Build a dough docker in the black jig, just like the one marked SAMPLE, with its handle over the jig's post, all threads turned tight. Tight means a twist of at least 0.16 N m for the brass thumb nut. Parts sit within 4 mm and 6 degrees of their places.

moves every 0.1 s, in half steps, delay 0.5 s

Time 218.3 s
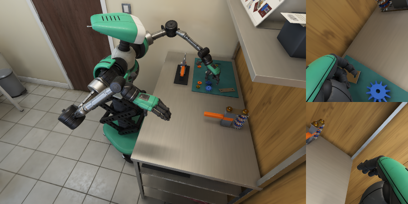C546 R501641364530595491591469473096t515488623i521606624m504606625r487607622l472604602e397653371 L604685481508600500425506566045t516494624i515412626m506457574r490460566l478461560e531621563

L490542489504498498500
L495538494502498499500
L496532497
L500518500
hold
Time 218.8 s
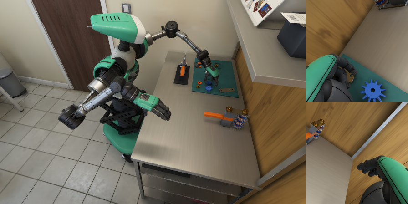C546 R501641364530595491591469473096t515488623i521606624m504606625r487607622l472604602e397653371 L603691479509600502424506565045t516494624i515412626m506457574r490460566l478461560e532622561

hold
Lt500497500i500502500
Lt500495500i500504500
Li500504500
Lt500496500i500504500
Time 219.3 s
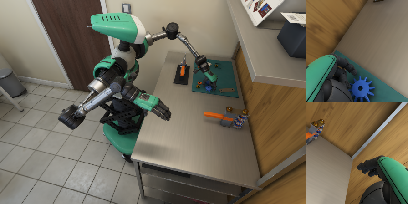C546 R501641364530595491591469473096t515488623i521606624m504606625r487607622l472604602e397653371 L602698478509600503424505564045t515494624i515412626m506457574r490460566l478461560e533624559

Lt500496500i500504500
Li500504500
Lt500497500i500505500
Lt500497500i500505500
Lt500496500i500505500
Lt500496500i500505500
Lt500496500i500505500
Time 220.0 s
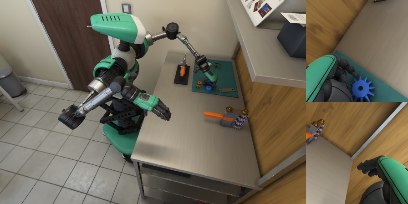C546 R501641364530595491591469473096t515488623i521606624m504606625r487607622l472604602e397653371 L602698478509600503424505565034t515487624i515419626m506457574r490460566l478461560e533624559

Lt499500500i500506500
Lt500501500i500506500
Li500506500
Li500507500
Li500507500
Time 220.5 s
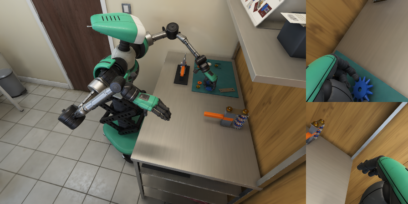C546 R501641364530595491591469473096t515488623i521606624m504606625r487607622l472604602e397653371 L602698478510600503424505564027t515483624i515426626m506457574r490460566l478461560e533624559

Li500508499
Li501510499
Li501510499
Li501510499
Li501512499
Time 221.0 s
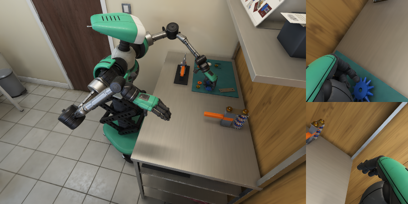C546 R501641364530595491591469473096t515488623i521606624m504606625r487607622l472604602e397653371 L602698478510599503424506565026t515485624i515432626m507457574r490460566l478461560e533624559

Lt500496500i501509498
Lt501492499i502513496m500500499r500500499l501500499
Lt501490499i503515495m500500497r500500497l501500497
Li502514496
Lt501491499i502515496m500500497r500500497l501500497
Lm500500497r500500497l501500497
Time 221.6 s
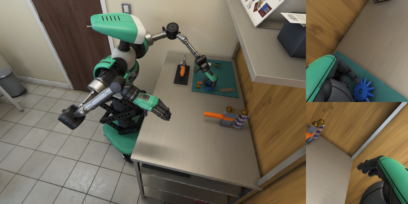C546 R501641364530595491591469473096t515488623i521606624m504606625r487607622l472604602e397653371 L602697478510599503424506565025t515486624i515435628m507457574r490460566l478461560e533623559

Lm500500497
Lm500500497r500500497l500500498
L497502504
L496492506t501491499m500500497r500499498l500499498
L493478512
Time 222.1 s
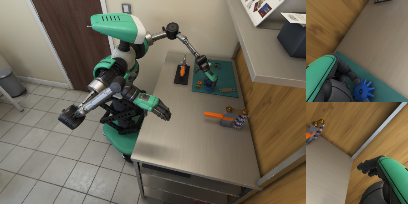C546 R501641364530595491591469473096t515488623i521606624m504606625r487607622l472604602e397653371 L602697478510599503424506565021t515482624i515436627m507456570r490460562l479461556e533623559

L486458527
L479444544i502510497m500499498r499499499l500499499
L472432558t499498500i501508498
L471424565t500498500i501504500r499499499l500499499
L470424572499498503500t499501501i499494503m499501510r500501508l500502507
